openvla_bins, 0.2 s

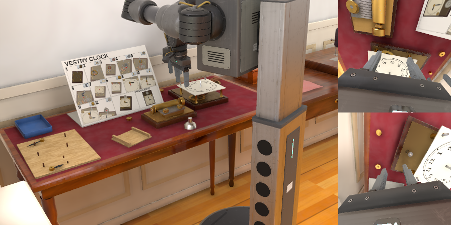R 32 -207 2059, 6 91 40, 86 15 -49, 43. L 61 -143 1901, 9 90 43, -46 -34 82, 70. Base. Camera 738, -5 -92 -39

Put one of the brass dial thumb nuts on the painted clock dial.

100 140 144 125 113 122 100 128 128 128 128 128 128 162 128 128 128
